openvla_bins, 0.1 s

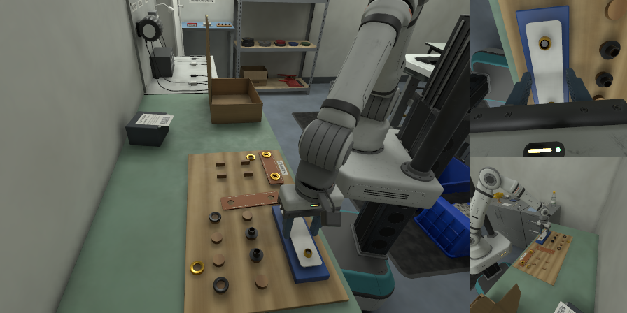R 141 160 539, -2 80 60, -99 6 -12, 52. Camera 501, 3 -80 -60

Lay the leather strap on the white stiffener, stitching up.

124 121 130 128 139 136 121
